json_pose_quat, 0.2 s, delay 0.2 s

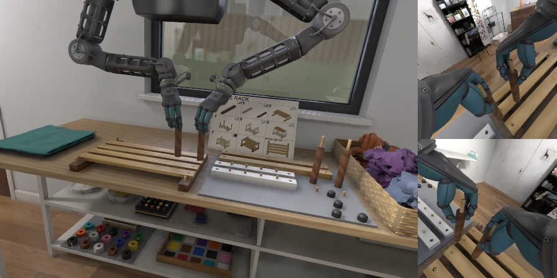R 148 71 194, -6 22 -97, 96 29 1, 18, tips 15 29 124, 21 63 125, 4 62 125, -12 57 122. L 147 160 195, -6 -21 -98, -95 30 -1, 19, tips 15 -29 124, 21 -63 126, 3 -63 125, -12 -57 122. Base. Camera 986 353 426, -93 -18 -31, -22 97 8
{"right": {"position": [0.148, 0.071, 0.194], "rotation": [0.090, -0.592, -0.798, -0.072], "gripper": 0.018, "thumb": [0.015, 0.029, 0.124], "index": [0.021, 0.063, 0.125], "middle": [0.004, 0.062, 0.125], "ring": [-0.012, 0.057, 0.122]}, "left": {"position": [0.147, 0.160, 0.195], "rotation": [0.086, 0.586, -0.803, 0.069], "gripper": 0.019, "thumb": [0.015, -0.029, 0.124], "index": [0.021, -0.063, 0.126], "middle": [0.003, -0.063, 0.125], "ring": [-0.012, -0.057, 0.122]}, "base": [0.000, 0.000, 0.000]}

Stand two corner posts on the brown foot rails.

{"right": {"position": [0.147, 0.071, 0.194], "gripper": 0.003, "thumb": [0.016, 0.043, 0.121], "index": [0.020, 0.055, 0.123], "middle": [0.004, 0.055, 0.122], "ring": [-0.012, 0.058, 0.122]}, "left": {"position": [0.146, 0.160, 0.195], "gripper": 0.004, "thumb": [0.015, -0.041, 0.121], "index": [0.021, -0.054, 0.123], "middle": [0.004, -0.058, 0.124], "ring": [-0.012, -0.058, 0.122]}, "base": [-0.001, -0.009, 0.000]}
